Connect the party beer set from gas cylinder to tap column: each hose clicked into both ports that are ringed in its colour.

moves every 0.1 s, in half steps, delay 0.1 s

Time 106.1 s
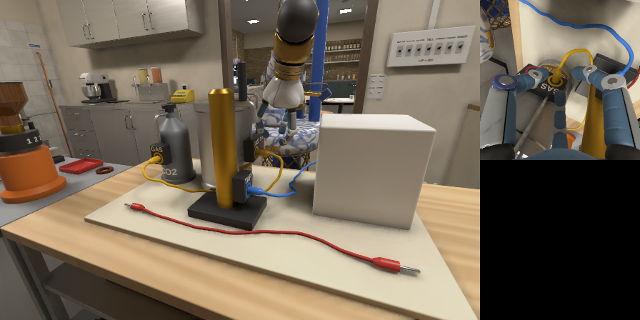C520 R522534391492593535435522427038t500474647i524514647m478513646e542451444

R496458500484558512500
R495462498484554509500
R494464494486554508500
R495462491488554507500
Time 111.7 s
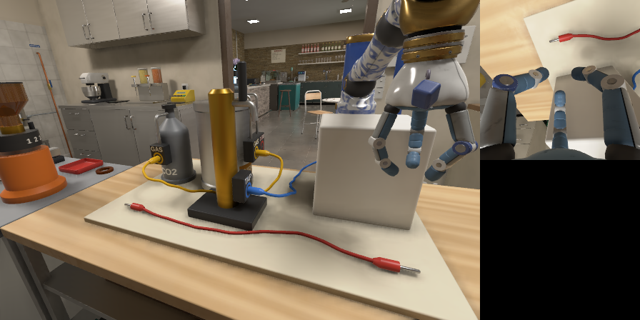C520 R564536329507600498468504595037t500474647i523514647m478513646e596474403

R486572496496568493500
R486574496496564493500
R489574497496554493500
R493570499497542495500
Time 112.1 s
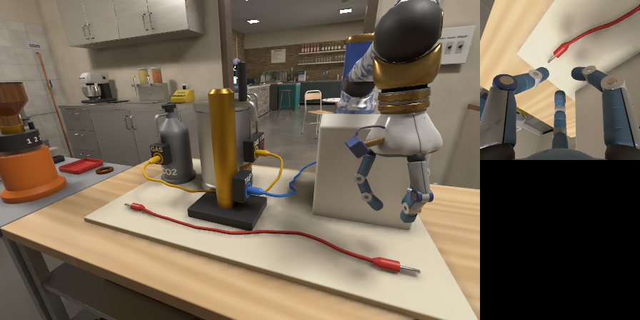C520 R561553328510599491518507598037t500474647i523514647m478513646e597476402

R495560498498528497500
R497546499499514498500
R500526500
hold
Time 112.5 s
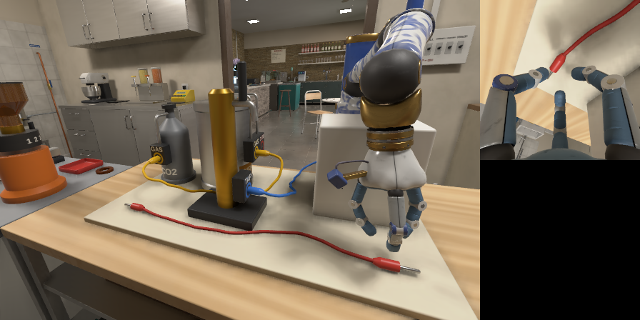C520 R560564328511599489536507593037t500474647i523514647m478513646e597480400

R500498500500500500500
hold
hold
R499510498500502500500
